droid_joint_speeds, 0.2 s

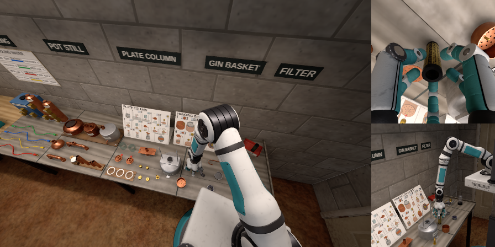R joints -46 58 112 1 10 -44, 353 311 847, 0 0 -100, 0 100 0, 46, tips 0 -31 147, 30 -10 146, 18 25 147, -18 25 147, -30 -10 146. Torso joints 872. Base. Camera 11 221 1812, 57 25 -79, 41 -91 0

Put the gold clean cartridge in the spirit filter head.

[0.00, 0.00, 0.01, 0.00, -0.01, 0.00, 0.74, 0.000, 0.022, 0.001, -0.015, 0.007, -0.001, -0.012, -0.023, 0.002, 0.008, -0.014, 0.001, 0.015, 0.005, -0.001, 0.000, 0.000, 0.000, 0.00]
